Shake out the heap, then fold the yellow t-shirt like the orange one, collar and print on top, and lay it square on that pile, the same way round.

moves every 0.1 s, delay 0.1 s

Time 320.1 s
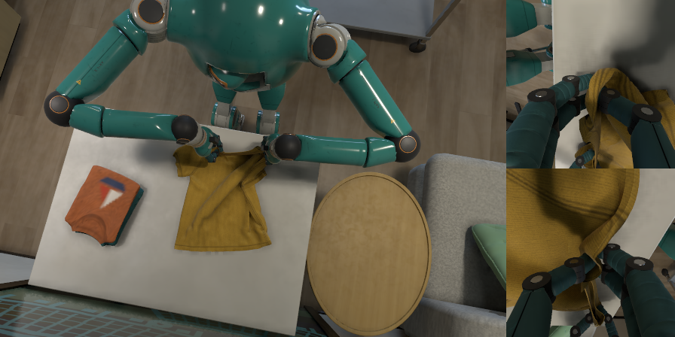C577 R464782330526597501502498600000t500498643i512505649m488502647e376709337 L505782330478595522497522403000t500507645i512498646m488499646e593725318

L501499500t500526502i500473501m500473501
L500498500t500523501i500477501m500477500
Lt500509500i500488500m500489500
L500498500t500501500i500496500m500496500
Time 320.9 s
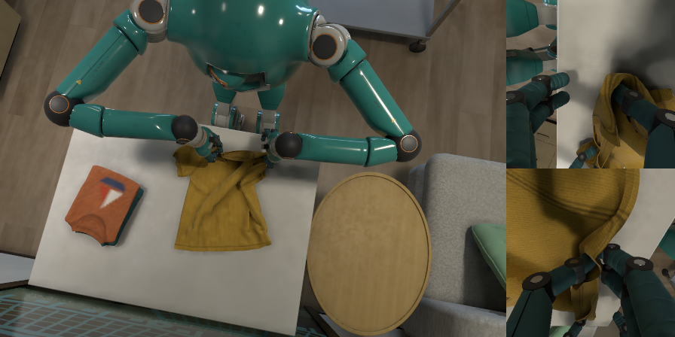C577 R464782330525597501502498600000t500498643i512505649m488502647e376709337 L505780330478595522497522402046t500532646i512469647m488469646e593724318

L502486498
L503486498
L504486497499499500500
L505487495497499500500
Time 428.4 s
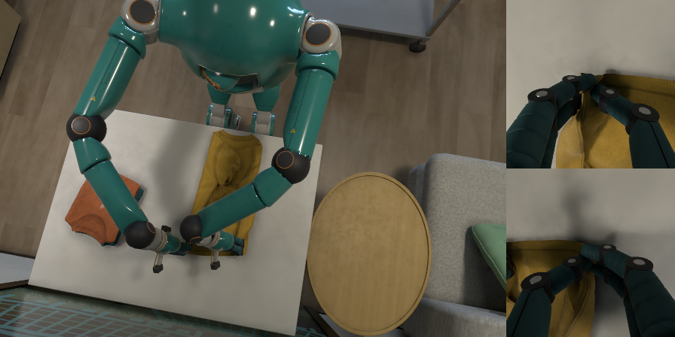C577 R441782251527595485404528504000t500494645i512498643m488505648e390712325 L481781250542588477410543497000t500507646i512498647m488495648e518708300

hold
L500501499
L499501498501501499500
L498500496501502498500
L498500495501502498500
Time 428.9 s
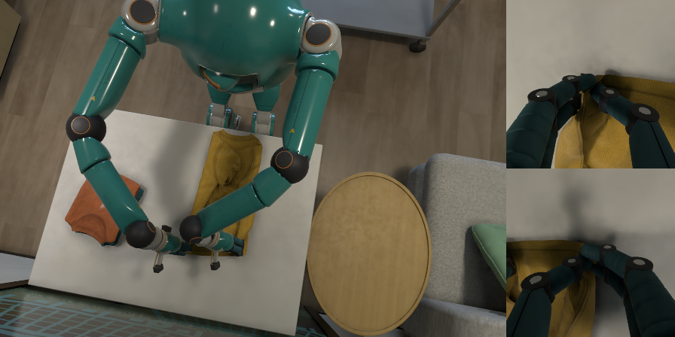C577 R441782251527595485404528504000t500494645i512498643m488505648e390712325 L481781249542588477410543497000t500507646i512498647m488495648e517709301

L498500494501502497500
L498501494501502497500
L498501494501502498500
L498501494501502498500
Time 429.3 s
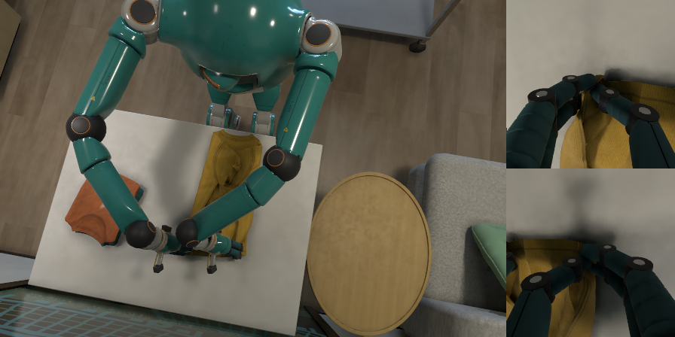C577 R441782251527595485404528504000t500494645i512498643m488505648e390712325 L480781247545586477412547501000t500507646i512498647m488495648e512710302

L498501495500502498500
L498500497500502498500
hold
L500500499
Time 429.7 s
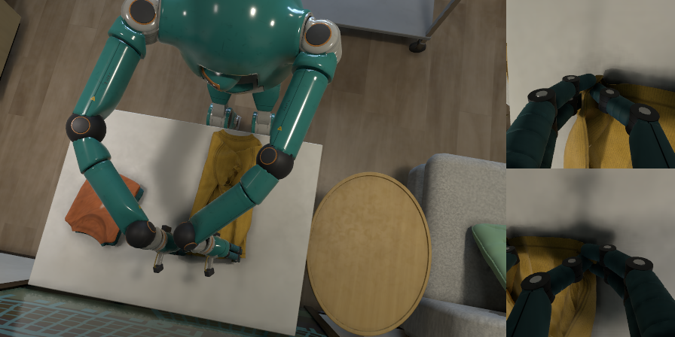C577 R441782251527595485404528504000t500494645i512498643m488505648e390712325 L480781245547585477413549504000t500507646i512498647m488495648e508712304

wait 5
Lt500471481i500521487m500524486
Lt500488491i500505494m500507493
Lt500510498i500486499m500488498
Lt500518499i500479500m500482499
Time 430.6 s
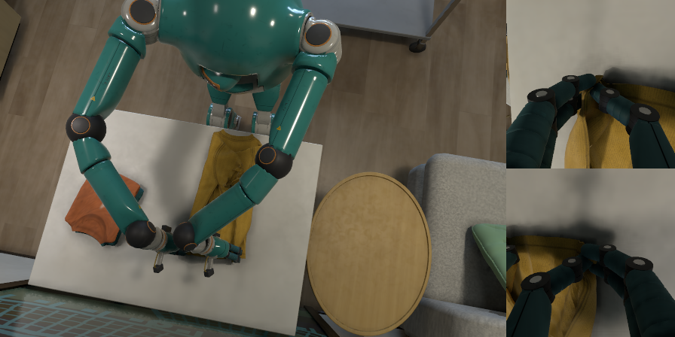C577 R441782251527595485404528504000t500494645i512498643m488505648e390712325 L480781245547585477413549504000t500507646i512497646m488495647e508712304

Lt500521501i500478501m500480501
Lt500512501i500487501m500488501
Lt500504501i500495501
Li500500501m500499500
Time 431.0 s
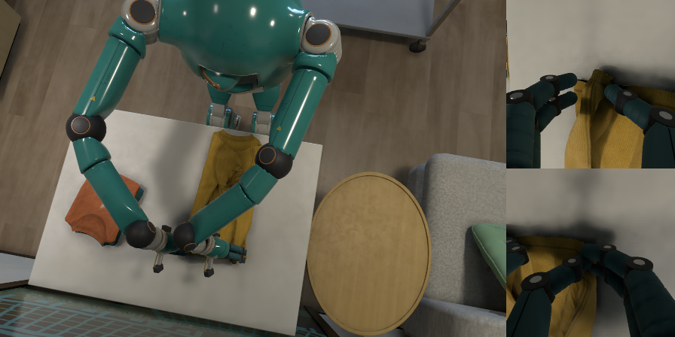C577 R441782251527595485404528504000t500494645i512498643m488505648e390712325 L480781245547585477413549504032t500525645i512476646m488476646e508712304

Li500501500m500501500
L500499500
hold
L499499500
L499498500
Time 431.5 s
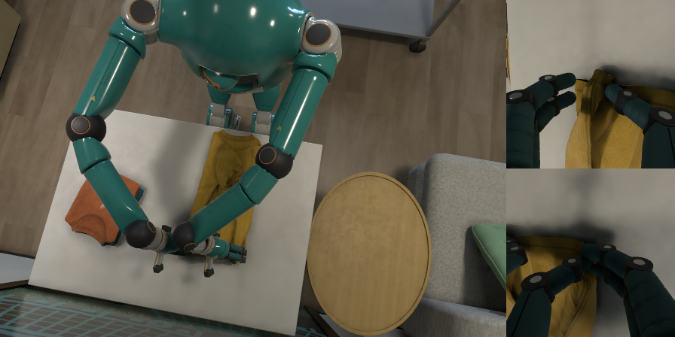C577 R441782251527595485404528504000t500494645i512498643m488505648e390712325 L480781245547585477413549504032t500525646i512476647m488476646e508712304

L499497500
L499496500
L498495501
L497493502
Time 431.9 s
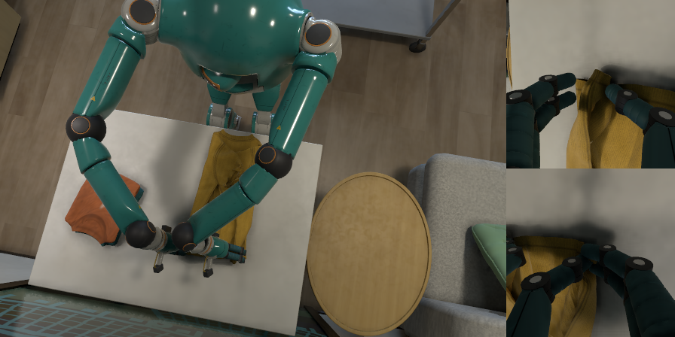C577 R441782251527595485404528504000t500494645i512498643m488505648e390712325 L479780245547585477413549504032t500525646i512476647m488476646e508712304

L497492502
L498493501
hold
hold
